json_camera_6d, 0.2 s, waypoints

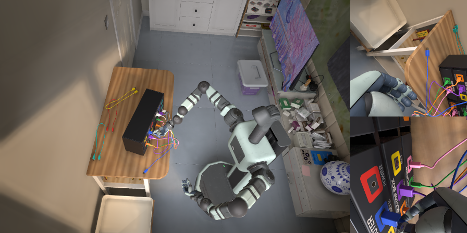R -155 119 1680, -93 26 -27, -5 62 78, 0, tips 11 36 104, 13 49 105, 5 38 53, -8 36 47. L 66 413 1495, -29 -85 44, 54 -53 -65, 24, tips 12 -21 104, 18 -58 106, 3 -57 105, -10 -58 102. Base. Camera 1658, 5 -55 -83
{"right": {"position": [-0.155, 0.119, 1.680], "rotation": [-0.374, -0.736, 0.565, -0.048, 0.623, 0.781], "gripper": 0.000, "thumb": [0.011, 0.036, 0.104], "index": [0.013, 0.049, 0.105], "middle": [0.005, 0.038, 0.053], "ring": [-0.008, 0.036, 0.047]}, "left": {"position": [0.066, 0.413, 1.495], "rotation": [-0.788, -0.048, -0.614, 0.542, -0.527, -0.655], "gripper": 0.024, "thumb": [0.012, -0.021, 0.104], "index": [0.018, -0.058, 0.106], "middle": [0.003, -0.057, 0.105], "ring": [-0.010, -0.058, 0.102]}, "base": [0.000, 0.000, 0.000]}

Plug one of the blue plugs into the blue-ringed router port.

{"right": {"position": [-0.164, 0.111, 1.680], "rotation": [-0.362, -0.743, 0.564, -0.064, 0.623, 0.780], "gripper": 0.000, "thumb": [0.014, 0.049, 0.099], "index": [0.016, 0.033, 0.099], "middle": [0.005, 0.038, 0.053], "ring": [-0.008, 0.035, 0.048]}, "left": {"position": [0.065, 0.413, 1.496], "rotation": [-0.789, -0.048, -0.613, 0.540, -0.529, -0.655], "gripper": 0.024, "thumb": [0.013, -0.021, 0.104], "index": [0.018, -0.058, 0.106], "middle": [0.004, -0.057, 0.105], "ring": [-0.010, -0.058, 0.102]}, "base": [0.000, 0.000, 0.000]}
